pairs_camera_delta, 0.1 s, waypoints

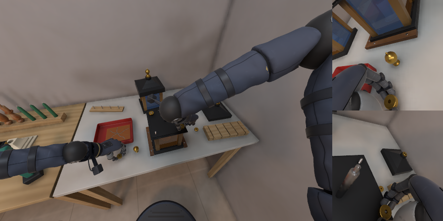R 70 70 509, -1 70 71, 63 -55 55, 18, tips 15 30 124, 23 63 125, 6 64 124, -10 43 56, -22 42 51. L -242 233 580, -1 71 70, -63 54 -55, 18, tips 15 -29 124, 24 -62 126, 7 -63 126, -10 -42 58, -22 -41 53. Base. Head 0 45. Camera 589, 0 -71 -70

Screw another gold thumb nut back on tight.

R: rotation rx=-0.6 ry=+36.6 rz=+36.0 grip=-16 thumb thumb_x=+4 thumb_y=+18 thumb_z=-6 index index_x=-1 index_y=-8 index_z=-2 middle middle_x=+0 middle_y=-6 middle_z=-3 ring ring_x=+0 ring_y=+0 ring_z=+0 little little_x=+1 little_y=-1 little_z=+1 | L: position x=+0 y=+0 z=+0 rotation rx=+0.4 ry=+0.5 rz=-0.5 grip=-14 thumb thumb_x=+1 thumb_y=-3 thumb_z=-1 index index_x=-1 index_y=+3 index_z=-1 middle middle_x=+0 middle_y=+0 middle_z=-1 ring ring_x=+0 ring_y=+0 ring_z=+1 little little_x=+1 little_y=+0 little_z=+1 | base forward=+0 left=+0 turn_left=+0.0 | head pan=+0.4 tilt=+0.6
